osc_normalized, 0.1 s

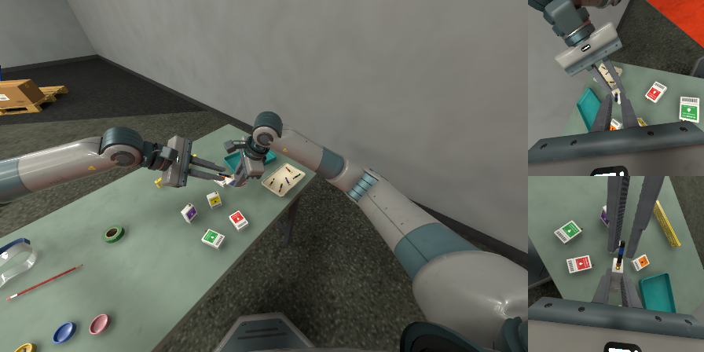R 581 61 143, 19 40 -90, 95 17 27, 21. L 556 108 204, 32 -66 -68, -87 9 -49, 19. Camera 137 -4 611, 70 -5 -71, -7 -100 0

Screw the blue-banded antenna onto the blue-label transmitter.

[0.000, 0.000, 0.000, 0.000, 0.000, 0.000, 0.98, 0.001, 0.003, 0.000, -0.002, 0.005, 0.008, 0.70]
